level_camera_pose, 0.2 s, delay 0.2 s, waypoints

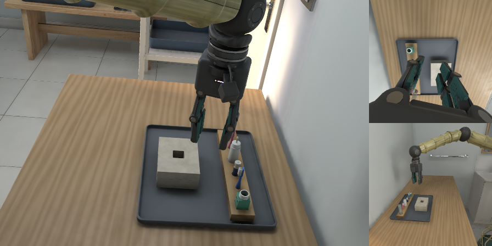R 91 396 552, -1 100 0, -96 -1 27, 40. Base. Camera 582, 6 57 82, 99 -10 0
R523599388499600500404499527040 B500500500

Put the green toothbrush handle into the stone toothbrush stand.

R539607379499600500400499501040
